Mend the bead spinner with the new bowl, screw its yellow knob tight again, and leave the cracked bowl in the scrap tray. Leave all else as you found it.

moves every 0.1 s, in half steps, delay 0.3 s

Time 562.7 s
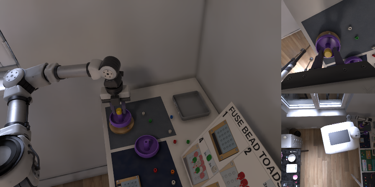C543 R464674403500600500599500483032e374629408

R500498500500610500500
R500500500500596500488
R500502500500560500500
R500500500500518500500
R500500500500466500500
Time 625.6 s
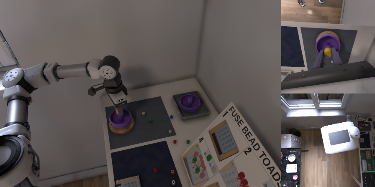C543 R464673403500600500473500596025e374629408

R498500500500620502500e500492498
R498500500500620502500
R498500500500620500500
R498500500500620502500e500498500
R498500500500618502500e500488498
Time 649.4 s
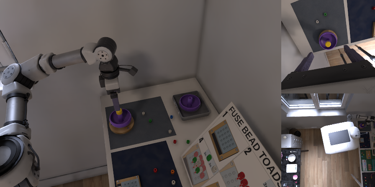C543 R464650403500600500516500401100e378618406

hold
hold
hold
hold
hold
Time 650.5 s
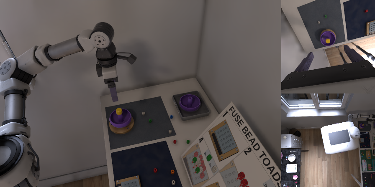C543 R464642403500600500516500401100e378614405

done
